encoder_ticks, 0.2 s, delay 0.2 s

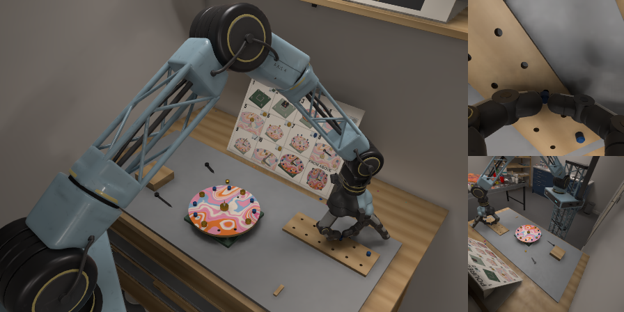R joints -25 52 -23 92 28 41 -1, 779 120 897, 0 0 -100, 99 -16 0, 5, tips 0 -16 158, 30 120 161, 0 12 160, -30 119 162. Torso joints 582. Camera 164 -516 1778, 32 74 -59, 92 -39 2
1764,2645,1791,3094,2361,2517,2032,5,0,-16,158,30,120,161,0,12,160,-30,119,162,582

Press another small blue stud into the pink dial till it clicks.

1707,2570,1762,3179,2360,2512,2108,0,0,-11,155,30,114,166,0,3,156,-30,112,167,582
